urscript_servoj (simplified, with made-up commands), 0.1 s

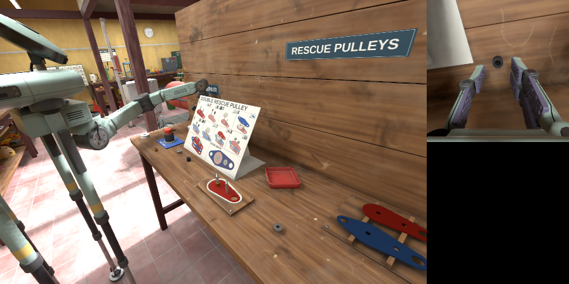R joints -16 101 82 75 82 101 146, 780 -224 63, 0 0 -100, 43 90 0, 41. Torso joints 604. Base. Camera -69 -945 467, 71 56 -42, 59 -80 -8
servoj([-0.2791, 1.7619, 1.4242, 1.3017, 1.4252, 1.7638, 2.5396])
rq_move(168)
set_torso([0.604])
set_base([0.000, 0.000, 0.0000])

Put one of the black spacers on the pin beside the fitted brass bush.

servoj([-0.2821, 1.7563, 1.4275, 1.3075, 1.4283, 1.7586, 2.5376])
set_base([0.000, 0.000, 0.0001])
